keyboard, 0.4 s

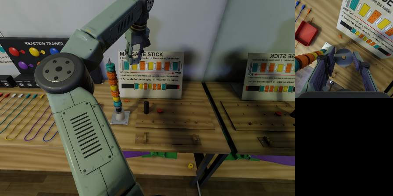R -61 298 621, -16 96 23, 85 2 53, 42. Base. Head 11 42. Camera 623, 0 67 75, 100 0 0

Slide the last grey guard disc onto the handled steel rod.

> a34 r62 s30 i1 e11 x4
